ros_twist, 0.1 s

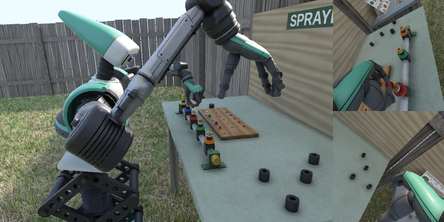R 453 -398 356, 1 0 -100, 100 0 1, 96, tips 15 -12 123, 21 106 124, 4 106 125, -13 107 122, -28 104 102. L 462 198 143, 0 0 -100, -54 84 0, 2, tips 18 -34 106, 18 -57 108, 7 -45 63, -10 -42 56, -22 -41 51. Base. Camera 217 -891 485, 9 95 -31, 99 -11 -5

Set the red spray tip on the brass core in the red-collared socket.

right_twist: {linear: {x: 0.000, y: 0.000, z: 0.000}, angular: {x: 0.00, y: 0.00, z: 0.00}}
right_gripper: {position: 0.096}
right_thumb: {thumb_x: 0.000, thumb_y: 0.000, thumb_z: 0.000}
right_index: {index_x: 0.000, index_y: 0.000, index_z: 0.000}
right_middle: {middle_x: 0.000, middle_y: 0.000, middle_z: 0.000}
right_ring: {ring_x: 0.000, ring_y: 0.000, ring_z: 0.000}
right_little: {little_x: 0.000, little_y: 0.000, little_z: 0.000}
left_twist: {linear: {x: 0.005, y: -0.001, z: -0.002}, angular: {x: -0.11, y: -0.13, z: 0.00}}
left_gripper: {position: 0.000}
left_thumb: {thumb_x: 0.000, thumb_y: 0.000, thumb_z: 0.000}
left_index: {index_x: 0.000, index_y: 0.000, index_z: 0.000}
left_middle: {middle_x: 0.000, middle_y: 0.000, middle_z: 0.000}
left_ring: {ring_x: 0.000, ring_y: 0.000, ring_z: 0.000}
left_little: {little_x: 0.000, little_y: 0.000, little_z: 0.000}
cmd_vel: {linear: {x: 0.000, y: 0.000}, angular: {z: 0.00}}
